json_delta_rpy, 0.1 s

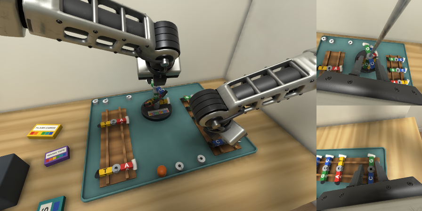R 347 -289 74, 17 -62 -76, -96 -27 0, 34. L 531 -98 175, 64 -6 -77, -9 -100 0, 34. Base. Head -12 42. Camera 122 -18 429, 73 -16 -66, -21 -98 0

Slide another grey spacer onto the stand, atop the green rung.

{"left": {"position": {"x": 0.9, "y": 13.3, "z": 3.0}, "rotation": {"roll": 0.0, "pitch": -0.1, "yaw": -2.2}}}
